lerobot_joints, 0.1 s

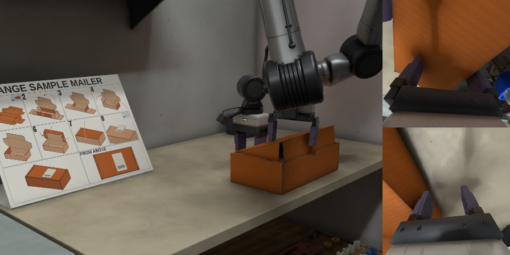R joints 23 13 -72 84 26 -80 -36, 332 -4 856, 0 0 -100, 98 21 0, 60. L joints -20 0 -46 109 -17 -97 -14, 163 -7 916, -1 7 -100, -84 -54 -3, 94. Torso joints 596. Base. Camera -761 857 1193, 84 -51 -20, -52 -85 -1
{"right_j1.pos": 22.6, "right_j2.pos": 12.6, "right_j3.pos": -72.3, "right_j4.pos": 83.6, "right_j5.pos": 25.6, "right_j6.pos": -79.5, "right_j7.pos": -36.1, "right_grip.pos": 64, "left_j1.pos": -20.1, "left_j2.pos": -0.2, "left_j3.pos": -45.9, "left_j4.pos": 108.5, "left_j5.pos": -16.9, "left_j6.pos": -97.2, "left_j7.pos": -14.3, "left_grip.pos": 100, "t1.pos": 595.8, "forward.pos": 0.0, "left.pos": 0.0, "turn_left.pos": 0.0}

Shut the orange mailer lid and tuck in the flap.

{"right_j1.pos": 22.6, "right_j2.pos": 12.6, "right_j3.pos": -72.3, "right_j4.pos": 83.4, "right_j5.pos": 25.6, "right_j6.pos": -79.4, "right_j7.pos": -36.1, "right_grip.pos": 64, "left_j1.pos": -20.2, "left_j2.pos": -0.1, "left_j3.pos": -45.0, "left_j4.pos": 108.7, "left_j5.pos": -15.0, "left_j6.pos": -96.7, "left_j7.pos": -15.0, "left_grip.pos": 100, "t1.pos": 596.7, "forward.pos": 0.0, "left.pos": 0.2, "turn_left.pos": 0.0}
